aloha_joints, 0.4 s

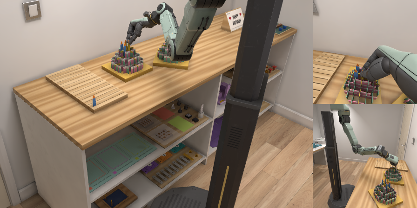R joints 57 31 76 40 -80 -13, 580 -435 188, 29 42 -86, 86 -51 4, 0, tips 20 48 149, 22 64 151, 8 53 80, -13 50 72. Torso joints 737. Base. Camera -168 1098 914, 29 -78 -56, -93 -37 4
[0.986, 0.544, 1.335, 0.705, -1.401, -0.223, 0.00, 0.020, 0.048, 0.149, 0.022, 0.064, 0.151, 0.008, 0.053, 0.080, -0.013, 0.050, 0.072, 0.737, 0.000, 0.000, 0.000]

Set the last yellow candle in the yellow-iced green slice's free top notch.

[0.986, 0.540, 1.320, 0.706, -1.385, -0.236, 0.00, 0.020, 0.052, 0.147, 0.023, 0.059, 0.149, 0.008, 0.052, 0.081, -0.013, 0.050, 0.072, 0.737, 0.000, 0.000, 0.000]
